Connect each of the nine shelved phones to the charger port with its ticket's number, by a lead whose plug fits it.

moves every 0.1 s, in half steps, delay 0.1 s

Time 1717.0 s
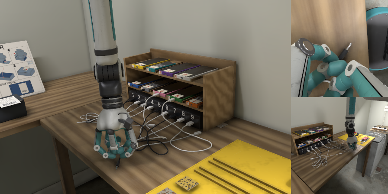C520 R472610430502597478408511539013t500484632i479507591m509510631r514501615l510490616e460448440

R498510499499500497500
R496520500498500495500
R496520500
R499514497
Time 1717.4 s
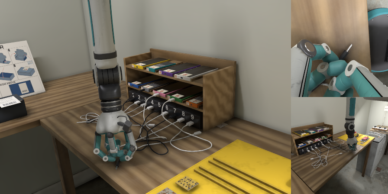C520 R472613431504597477409513539013t500484632i479507591m509510631r514501615l510490616e461450441

R499508497
hold
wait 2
Rt500504503
Rt500506500
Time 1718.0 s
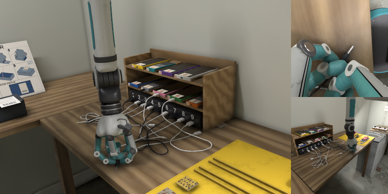C520 R472615430504597477409513539012t500484632i479507591m509510631r514501615l510490616e461452441

Rt500509495
Rt500509495
Rt500509494
Rt500509494
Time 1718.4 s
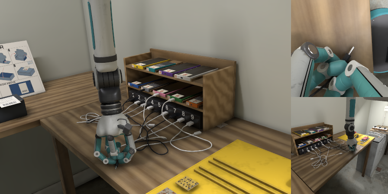C520 R472615430504597477409513539009t500490632i479507591m509511631r514501615l510490616e461452441

Rt500509494m496496496
Rl502505495
Rt500509494
hold
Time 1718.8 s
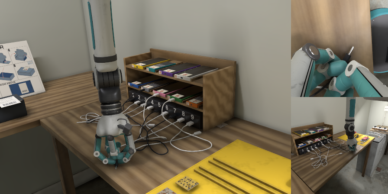C520 R472615430504597477409513539008t500492633i479507591m509512631r514501616l510491616e461452441

Rt500509494m497497497l502505495
hold
hold
hold
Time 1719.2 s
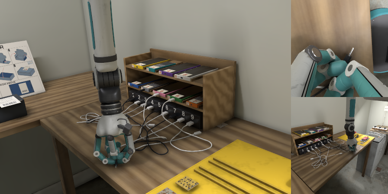C520 R472615430504597477409513539007t500494633i479507591m509513632r514502616l510491616e461452441

hold
R499500497m498497498
hold
R499502497
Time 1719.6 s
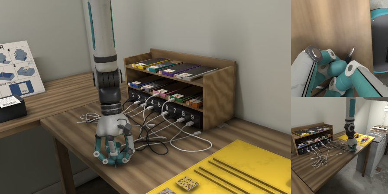C520 R472615430504597477409513539007t500494633i479507591m509513632r514502616l510491616e461452441

Rm498497498
R498500499t500507495
R498490499m499498499
R498480499r499494495
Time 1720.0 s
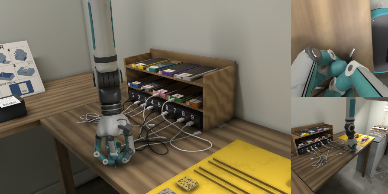C520 R472615430504597477409513539007t500495632i479507591m509513632r514502616l510491616e461452441

R498474499l502505495
R497476496
R497484496r499494495
Rl502505495
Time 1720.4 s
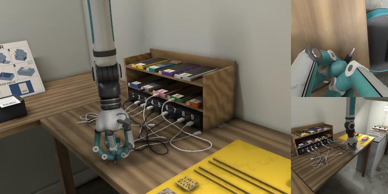C520 R472610430504597477409513539007t500495633i479507591m509513632r513502616l510491616e460447441

Rr499494495
hold
hold
hold
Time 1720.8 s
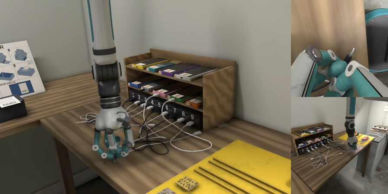C520 R472610430504597477409513539007t500495633i479507591m509514633r513502615l510491616e460447441

hold
R504496500498494499500
R512492502498486499500
R520486502498476499500
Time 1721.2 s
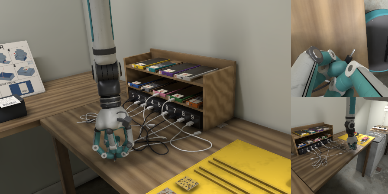C520 R472609430505597477408514537007t500495633i479507591m509514633r513502615l510491616e460447441

R524482502498470499500
R528482504498468499500
R526482503497468498500
R521484503497474498500
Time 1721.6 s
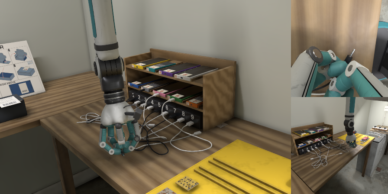C520 R478606431510597477402514517007t500496633i479507591m509514633r513502615l510491616e460444441

R515488502498482499500
R511490504503484499500
R510490508503484502500m499498498
R513488514505478503500
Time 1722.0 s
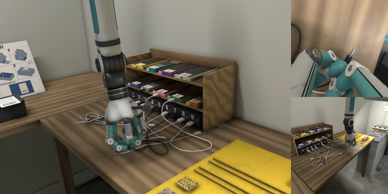C520 R482604433515596478401515500007t500496633i479507591m509514633r513502615l510492616e459442441

R517486519507472504500r499494495
R517484519507470504500m499498499
R519484520507470504500
R519484520508470502500
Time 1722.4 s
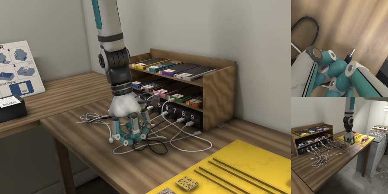C520 R486600437516598486403513479007t500496633i479507591m509514632r513502615l510491616e459439439

R522484519508468502500
R519486520508468502500
R519490520508468502500
R519492520507468499500
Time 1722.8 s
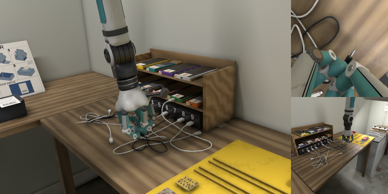C520 R490598442516599494410512459007t500496633i479507591m509514632r513502615l510491616e459437438

R519494520507468499500
R519494520507468499500
R519494520505468498500
R521494521506468497500
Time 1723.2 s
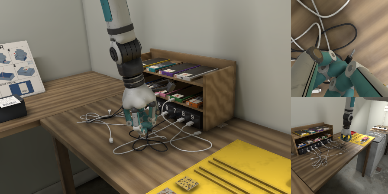C520 R495597447516599503422515439007t500496633i479507591m509514633r513502615l510492616e459436436

R519494520506468497500
R519494520507468495500
R519496520507468495500
R519496520507468492500
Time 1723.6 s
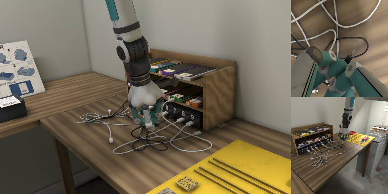C520 R499596452516598512440519422007t500496633i479507591m509514633r513502615l510492616e460437435

R519494520507468492500
R518494521507466492500
R521494521507466492500
R521492521507468492500
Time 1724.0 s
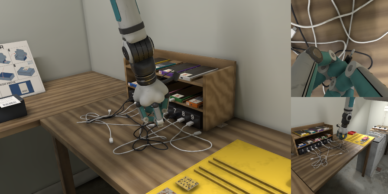C520 R504595458517596521466526410007t500496633i479507590m509514633r513502615l510491616e461439434

R519492520505468491500
R519492520505466491500
R519492520506466490500
R519492520506468490500
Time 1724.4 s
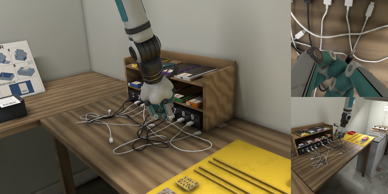C520 R509593463517594530491531405007t500496633i479507590m509514633r513502615l510491616e461440433

R518492521506468490500
R519490520505466487500
R517490519505468487500
R515492515505476491500
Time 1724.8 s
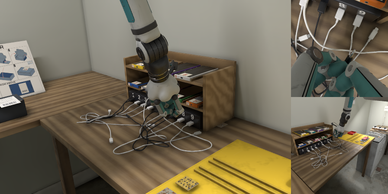C520 R513592468517591537518534408007t500496633i479507590m509514633r513502615l510491616e462442433

R513494514504482493500
R528492525
R541494534
R535514528500500500500
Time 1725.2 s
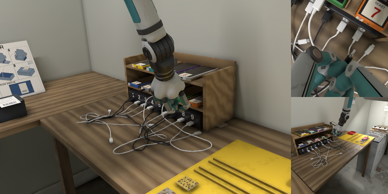C520 R519590473516590541530535411007t500496633i479507590m509514633r513502615l510492616e462445434

R518534512
R507526504
hold
hold
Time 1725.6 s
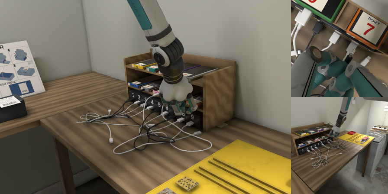C520 R523596476516590541530535411007t500496633i479507590m509514633r513502615l510491616e463451435

hold
hold
R507502504501500498500
R514506508502500497500
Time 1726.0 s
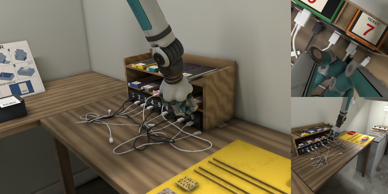C520 R523596476516590541530535411007t500496633i479507590m509514633r513502615l510491616e463451435

R509504505
R502500501
hold
hold
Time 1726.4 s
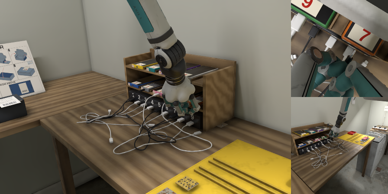C520 R525597478517589542530535411007t500496633i479507590m509514633r513502615l510491616e463454436

R498498499
R499498502
R501498503
R502498501
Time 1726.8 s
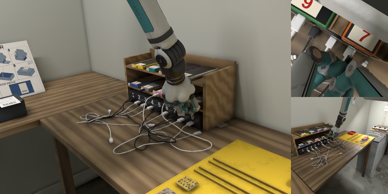C520 R525597478517589542530535411007t500496633i479507590m509514633r513502615l510492615e463454436

R502498501
hold
R500498500
R500498500
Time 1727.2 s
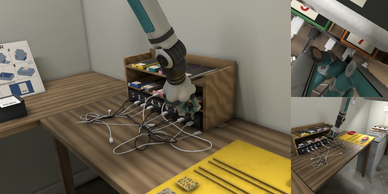C520 R526597479517589542530535411007t500496633i479507590m509514633r513502615l510491615e463454436

hold
hold
hold
hold
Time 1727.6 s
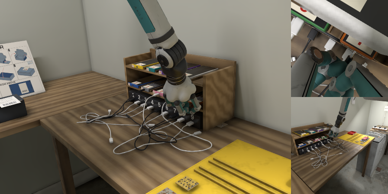C520 R526597479517589542530535411007t500496633i479507590m509514633r513502615l510491615e463454436

R498496499
hold
R498496499
R498494499
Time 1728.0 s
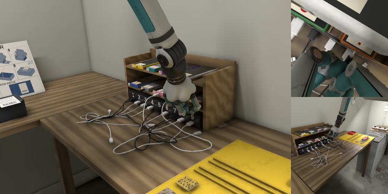C520 R526597479517589542530535411007t500496633i479507590m509514633r513502615l510491615e463454436

hold
R498494499
hold
hold
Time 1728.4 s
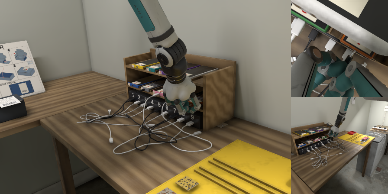C520 R526596479517589542530535411007t500496633i479507590m509515633r513502615l510492615e463453436

hold
R500498500501500498500
hold
R500496500504500497500m499498498
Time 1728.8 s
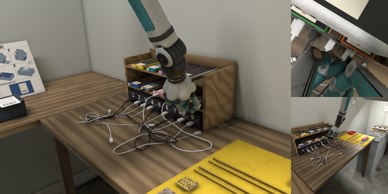C520 R526596479518589542530536412007t500496633i479507590m509515633r513502615l510491615e463454436

hold
hold
R500498500501500498500m499497499
R500498500502500497500
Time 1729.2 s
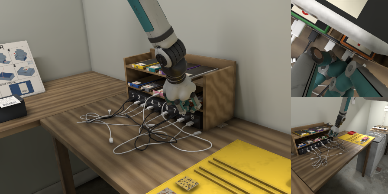C520 R526595479519588543531537412007t500496633i479507590m509515633r513502615l510491615e463454436

R500496500502500497500m499498499
hold
R500498500501500498500
R500498500504500497500
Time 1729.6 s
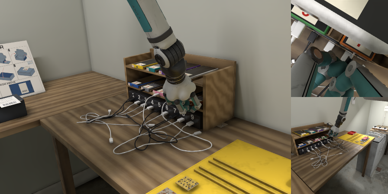C520 R527595480521587544531537413007t500496633i479507590m508515633r513502615l510491615e463453436

hold
R499498497501500498500
hold
hold
